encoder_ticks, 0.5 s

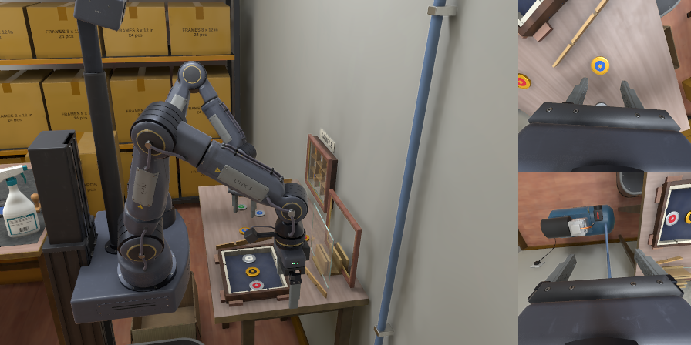R joints -3 13 -25 101 -15 61 -14, 399 -379 202, 0 0 -100, 0 100 0, 110. L joints 4 30 10 120 -41 39 90, 384 186 75, 0 -1 -100, -78 62 -1, 60. Torso joints 517. Base. Camera 179 -1153 876, 17 89 -43, 98 -18 1
2015,2192,1763,3200,1874,2739,1884,110,2093,2386,2160,3418,1583,2495,3077,60,517,0,0,2048

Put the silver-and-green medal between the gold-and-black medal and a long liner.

2014,2192,1763,3199,1873,2739,1884,110,2357,2350,2178,3343,1603,2509,2684,60,516,0,0,2048
